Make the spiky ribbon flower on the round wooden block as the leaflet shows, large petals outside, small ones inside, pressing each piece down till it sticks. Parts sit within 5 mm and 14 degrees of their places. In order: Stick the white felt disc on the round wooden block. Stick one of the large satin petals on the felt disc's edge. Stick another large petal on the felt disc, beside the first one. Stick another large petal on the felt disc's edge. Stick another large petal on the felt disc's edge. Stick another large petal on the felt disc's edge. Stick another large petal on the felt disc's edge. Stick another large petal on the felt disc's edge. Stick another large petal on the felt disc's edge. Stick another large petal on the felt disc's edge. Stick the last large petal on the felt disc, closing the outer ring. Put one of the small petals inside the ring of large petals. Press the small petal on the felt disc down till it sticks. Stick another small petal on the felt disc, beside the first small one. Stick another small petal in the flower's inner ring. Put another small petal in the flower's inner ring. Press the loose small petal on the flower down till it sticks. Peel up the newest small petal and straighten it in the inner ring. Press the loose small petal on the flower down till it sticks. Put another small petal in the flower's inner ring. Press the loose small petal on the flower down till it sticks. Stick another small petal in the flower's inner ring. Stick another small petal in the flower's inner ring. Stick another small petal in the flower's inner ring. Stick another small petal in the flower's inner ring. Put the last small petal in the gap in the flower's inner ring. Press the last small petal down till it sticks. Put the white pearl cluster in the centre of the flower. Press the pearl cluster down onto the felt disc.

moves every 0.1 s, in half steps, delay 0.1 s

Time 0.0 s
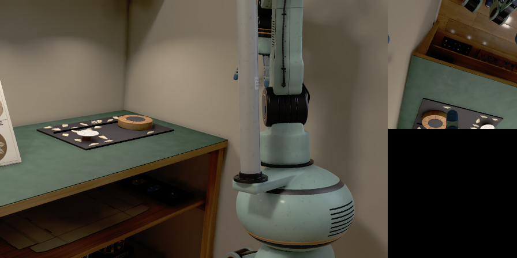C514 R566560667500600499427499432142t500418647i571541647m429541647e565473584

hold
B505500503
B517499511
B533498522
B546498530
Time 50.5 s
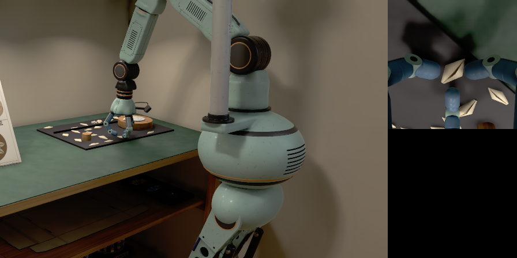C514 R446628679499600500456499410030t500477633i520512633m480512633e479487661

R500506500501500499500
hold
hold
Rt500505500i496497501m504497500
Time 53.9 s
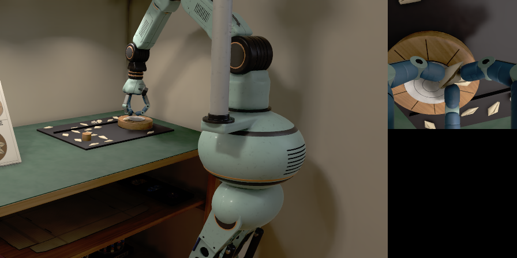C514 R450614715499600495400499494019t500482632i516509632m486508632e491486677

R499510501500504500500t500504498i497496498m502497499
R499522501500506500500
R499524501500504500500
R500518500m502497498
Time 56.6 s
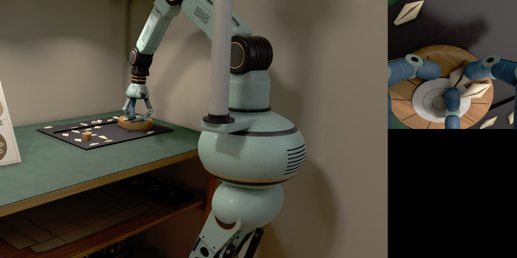C514 R453619715499599488401500513028t500478632i519512633m481511632e492491681

hold
R500504500
hold
Rm499500502
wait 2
R501492499
R500484497t500499501i501500500m497501503
R495478491500502500500t500499500m498501501
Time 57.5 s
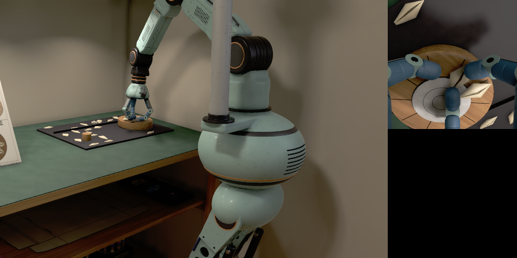C514 R453618714499599488401500513029t500478632i519512633m481511633e492490680

R486476480501508499500m500500499
R474480458503522497500
R462490434503538494500
R450498415506550494500
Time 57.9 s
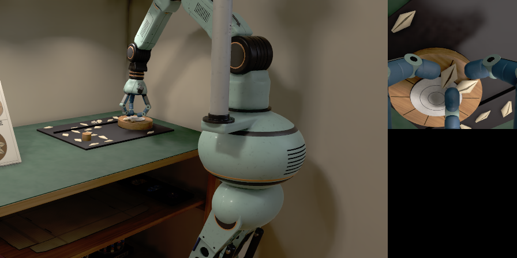C514 R450614710499599489402501521030t500477632i520512633m480511633e491486676

R443504405506558494500
R442510401504560496500
R443514402506562497500
R447514412506560497500
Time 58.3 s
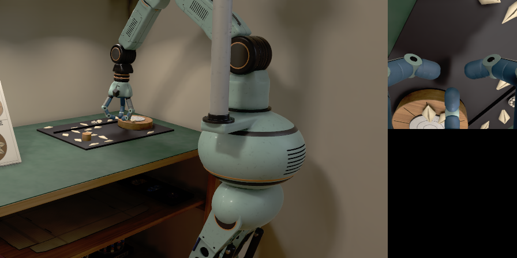C514 R437615687500600495422504563030t500477632i520512633m480511633e481484661

R455514424506556497500
R470510448504546499500
R482506470503534500500
hold
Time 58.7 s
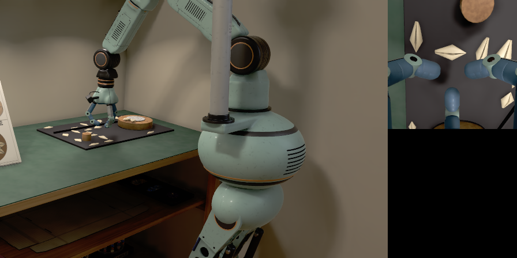C514 R429617673501600499451501587030t500477632i520512633m480511633e476485654

R497502497500504500500
R500500500
hold
R501504501
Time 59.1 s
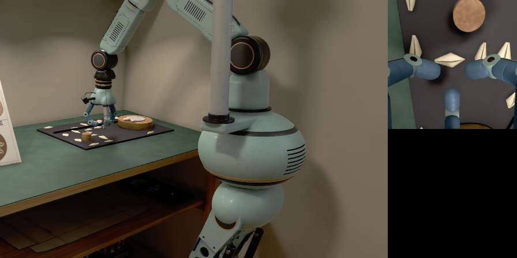C514 R428618673501600500455501589030t500477632i520512633m480511633e476485653

R503530500
R503552500500498500500
R501546501
R501530501
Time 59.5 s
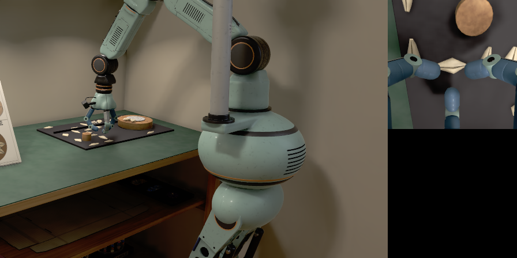C514 R429625673501600500454501589030t500477632i520512633m480511633e473491655

R501518499
R500512500
R500506500
hold
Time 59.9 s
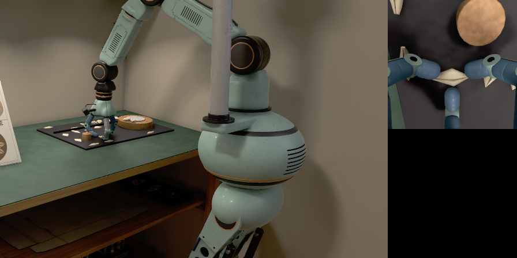C514 R429628673501600500454501589030t500477632i520511632m480511632e472493655

Rm500501500
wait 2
R500504500
Rt500505500i496498500m504498500
R500504500
hold
Rt500503500i496498500m504498500
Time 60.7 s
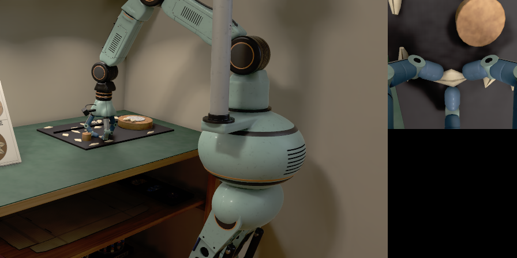C514 R429629673501600500454501589024t500481632i518510632m483510632e472493655

Rt500503501i496498501
Rm501499500
Rt500500499i498499499m502499499
Rt500501498i497498497m504498497
R500506500500500500500
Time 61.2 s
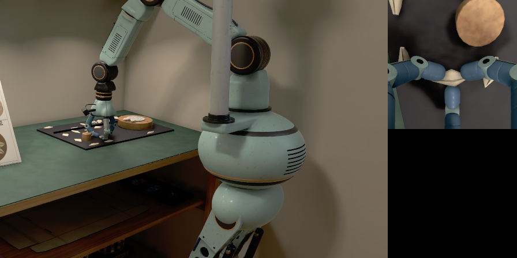C514 R429628673501600500454501589021t500482632i516509633m484509632e472493655

Rt500501499m503498498
Ri497499499
hold
hold
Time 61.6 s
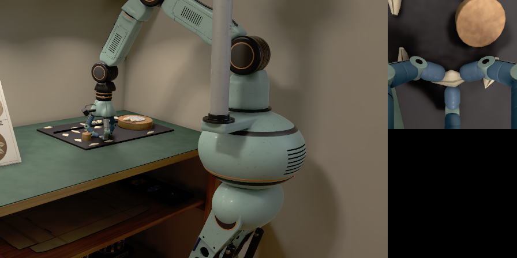C514 R429629673501600500454501589020t500482631i516509631m484509631e472493655

R501494499
R501484501
R503476509
R505470520500496500500
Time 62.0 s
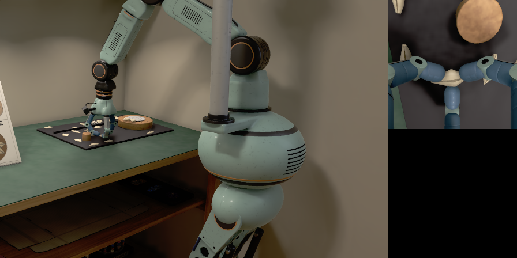C514 R429626673501600500454501589020t500482632i515508632m484509632e473491655

R509466547499484501500
R515462574500474503500
R523464597500466503500
R528468611501460501500
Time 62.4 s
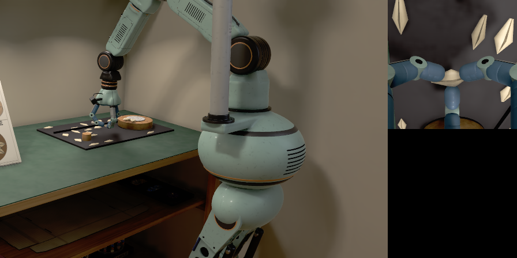C514 R431619685499600499442500581020t500482632i515508632m484509632e477487659

R528474617501456501500
R527478615501454501500
R524486610503454503500
R523494597503458503500
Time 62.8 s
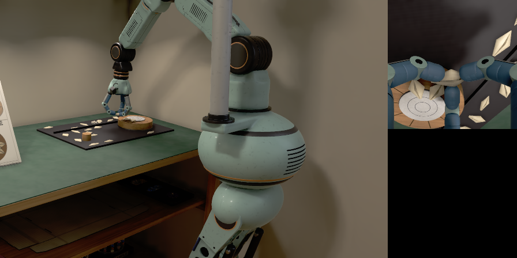C514 R438613713497600499416498554020t500482632i515508632m484509632e486489674

R517502567503466503500
R509508538501474501500
R504508516501486501500
hold
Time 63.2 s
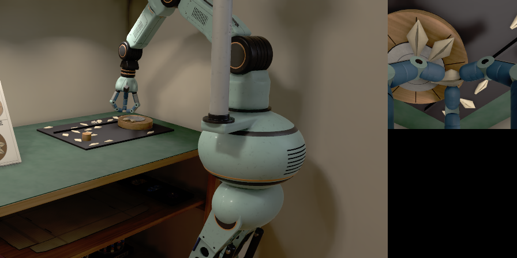C514 R440614723496600498407497537020t500482632i515508632m484509632e488492679

R500500500
hold
R500502500t500502499i497499498m503497498
R499512499500506500500
R499520499500510500500
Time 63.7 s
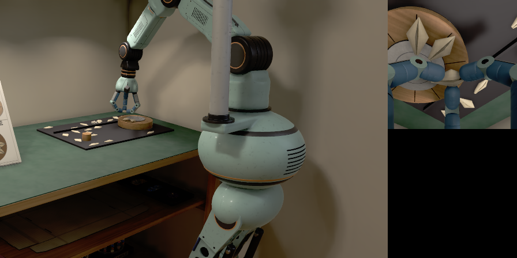C514 R440614723495600499407496537020t500482632i515508632m484509632e488493679

R499520499500508500500m503498499
R499516499
R500512500
R500508500t500501499i498499499
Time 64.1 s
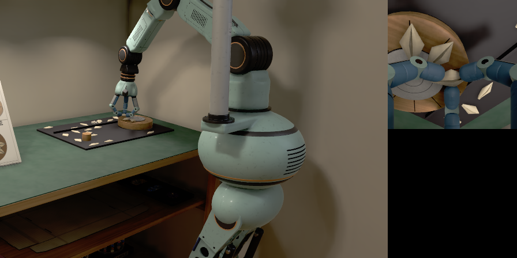C514 R440619723495600499409496542020t500482632i515508631m484508632e487496680

R500504500i499500500m501499500
Rt500499500i501501500m499500500
Rt500498501m498501500
Rt500498501i501501500
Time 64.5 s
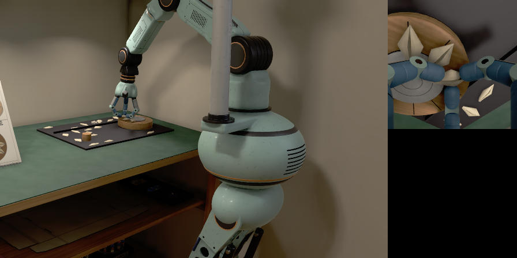C514 R440619723495600499409496542021t500482631i516508632m483509632e487496680

hold
hold
hold
R500500500t500497501i501500500
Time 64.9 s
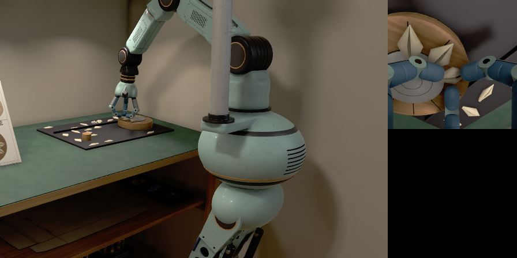C514 R440619723495600499409496542022t500482631i516509632m482509632e487496680

R499492501t500496501i502501500m499500500
R497486503500496500500t500495501
R498488513500480508500t500498500m499501500
R501496521498468516500
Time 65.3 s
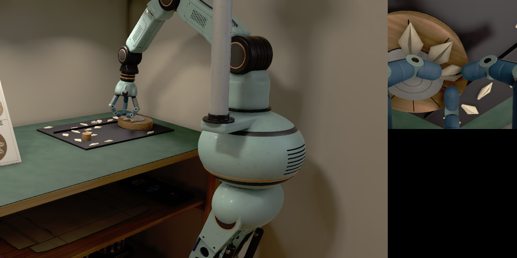C514 R440617723495600499408496539027t500477632i518510632m482510632e488495680

R502502517500476511500t500501500i501501500
R500506506i501501501
R499508499
R499508499
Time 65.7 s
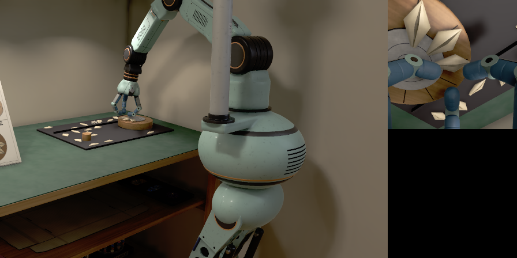C514 R440618726488599497404489526028t500478632i519511632m481510632e489496682

R500506500
hold
hold
hold
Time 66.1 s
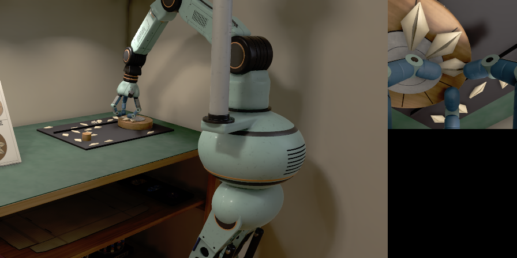C514 R440619726488599497404489526028t500478632i519511633m481510632e489496682

hold
hold
R500502500
hold
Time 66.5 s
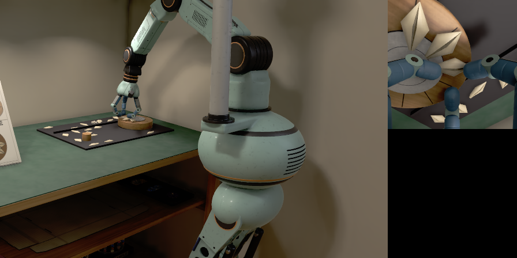C514 R440619726488599497404489526028t500478632i519511633m481510632e489496682

R500502500
Rt500500501
hold
Rt500499501
R500500500t500499501
R500492500
R499482501t500498501i501501500m499501500
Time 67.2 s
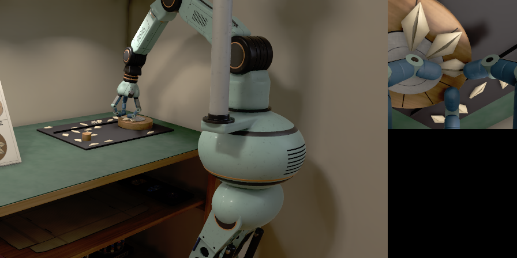C514 R440618726488599497404490526028t500478633i519511633m481510632e489496682

R496474507500504500500t500499500
R494474517499510499500
R486482535497528497500
R475490555496548496500
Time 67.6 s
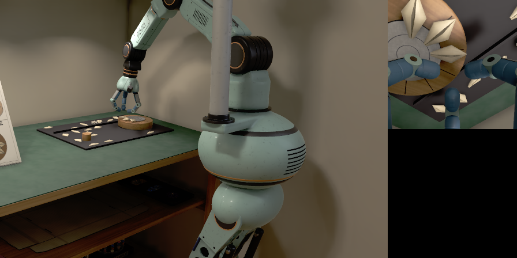C514 R438613730489599497407491536030t500477633i520512633m480511632e490495682

R467502570497564494500
R464512575499572493500
R467516573500572494500
R470516561502566496500
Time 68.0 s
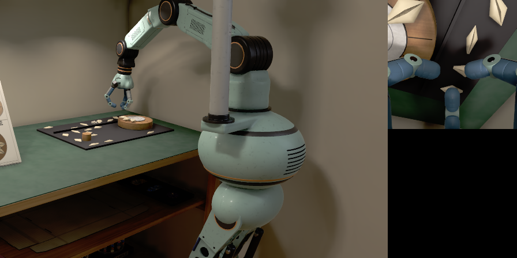C514 R431615746494600500436496577030t500477633i520512633m480511632e487514688

R481512541501550499500
R490508521501534499500
R496502510501518499500
hold
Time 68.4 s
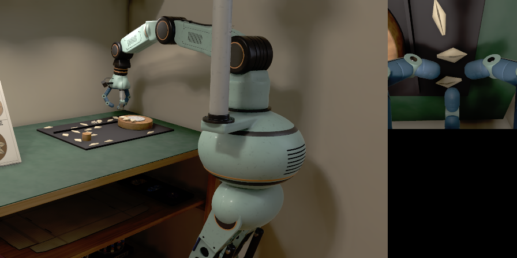C514 R428617751497600502459497591030t500477633i520512633m480511632e486525689

hold
hold
R496532498
R492560497501498501500
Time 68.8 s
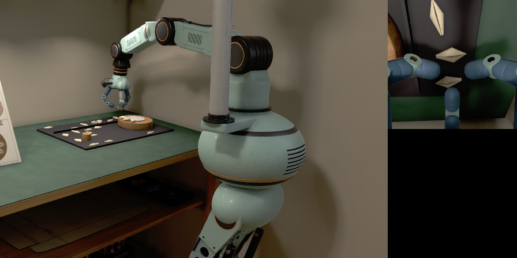C514 R428619751497600502460497592030t500477633i520512633m480511632e485529689

R493556498
R497532500
R500518500
R500512500
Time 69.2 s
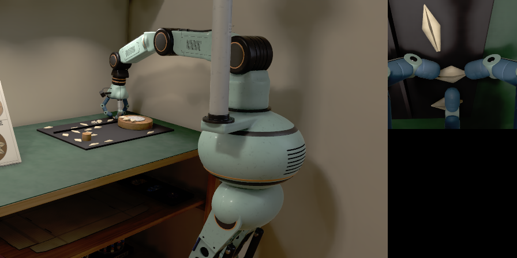C514 R427628751496600503459496591030t500477633i520512633m480511632e485536689

R500508500
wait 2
Rt500505501i496497500m504498501
hold
R499502501500500500500i496497500m504498500
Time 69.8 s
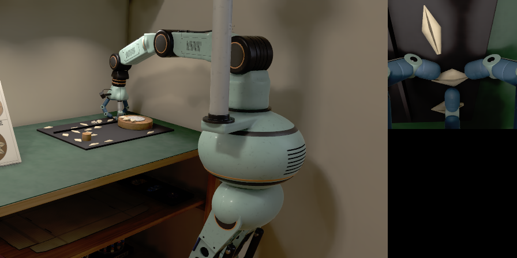C514 R427629751496600502459496591027t500479632i519511633m482511633e485537689

Rt500503500i495498500m505497500
Rt500503500i495498500
Rt500499500i499500499m501499499
Rt500501499i496498497m504498497
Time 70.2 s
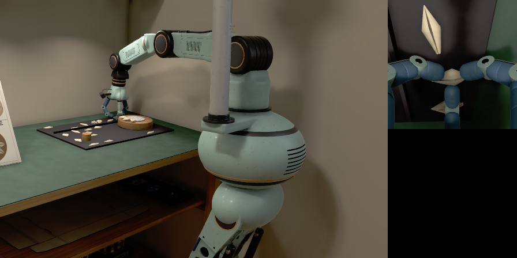C514 R427628751496600502459496591020t500482633i516509634m484509633e485537689

hold
Rt500501499
hold
hold
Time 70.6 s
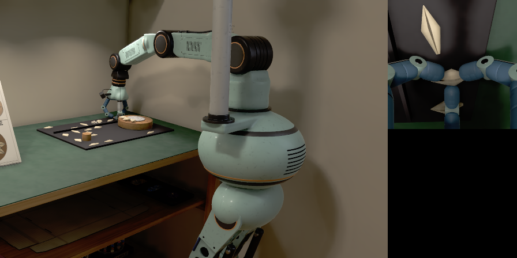C514 R427629751496600502459496591020t500482632i515508632m485508632e485537689

R500492500
R501482499
R503472494
R509466486500498500500
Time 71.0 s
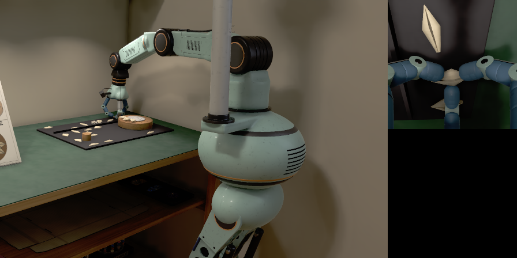C514 R427626751496600502459496591020t500481632i515508632m485508632e485532689

R519454468500494500500
R535446444499490499500
R549450426499486499500
R553464422499486499500
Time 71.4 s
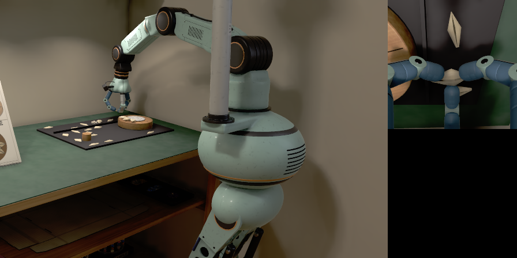C514 R433616742496600502454496589020t500481632i515508632m485508632e487505685

R541486439499488499500
R525504462499490499500
R512508483
hold
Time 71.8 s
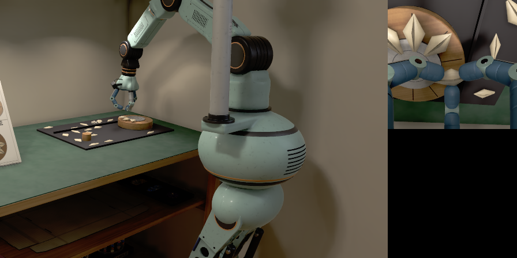C514 R440614730496600502447496585020t500481632i515508632m485508632e489495681

R500502500
hold
hold
hold
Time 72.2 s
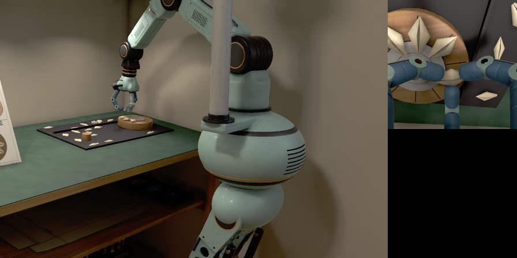C514 R441614730496600502447496585020t500481632i515508632m485508632e489495681

R499510501t500502499i495499497
R496520501
R496522501
R499518501
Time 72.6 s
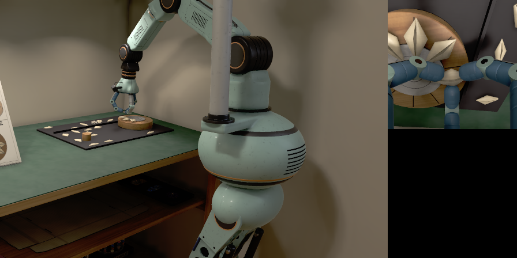C514 R440617731496600502447497585020t500482632i515508632m485508632e488498682

R500512500
R500508500t500501499i497499498
Rt500501500i499500500m501499500
Rt500499500i501501500m499501500
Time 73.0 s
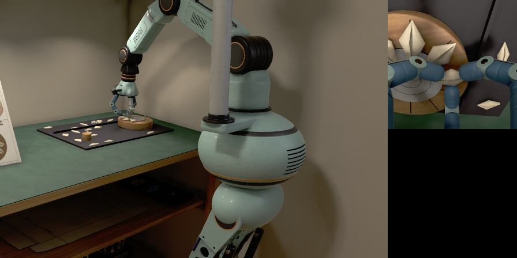C514 R440619731496600502447497585020t500482632i515508632m485508632e488499682

Rt500498500i502501500m498501500
hold
Rt500498500
hold
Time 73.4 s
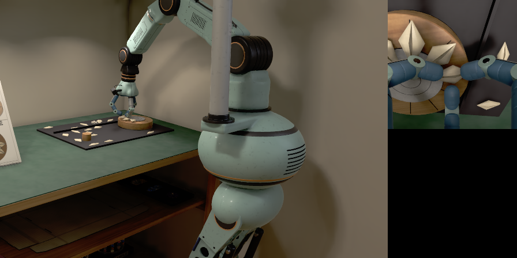C514 R440619731496600502447497585023t500480632i517509632m483509632e488499682

hold
R500492500t500498500i501501500m498501500
R500484503501498501500
R507488510504482507500i502502500
R511496514507470513500t500500501m499501500
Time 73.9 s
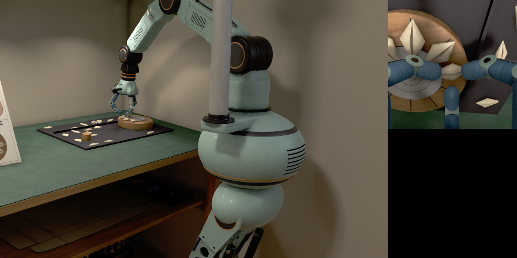C514 R440617731495600502445495583027t500478632i518510633m481510632e489497682

R508502512507478510500
R503506506
R500510500
R499508499
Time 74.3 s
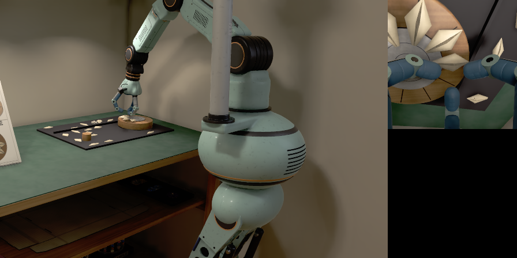C514 R441618733489599505435489575028t500478633i519511633m481511633e490496683

R500504500
R500502500
hold
hold
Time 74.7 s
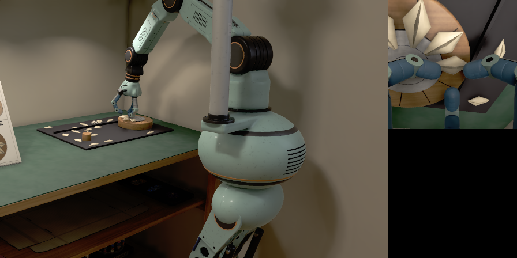C514 R441619733489599505435489575028t500478633i519511633m481511633e490497683

hold
R500502500
hold
R500502500
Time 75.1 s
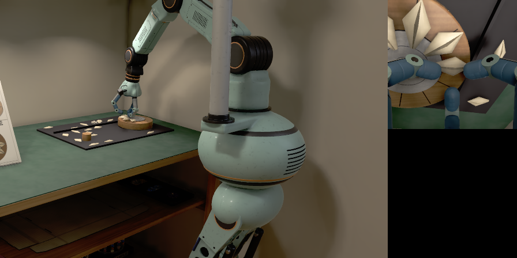C514 R441619733489599505435489575028t500478632i519511633m481511633e490497683

hold
R500502500
Rt500499501
hold
R500504500
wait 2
R500492500
R499480499t500497502
R495474491500496500500t500499500
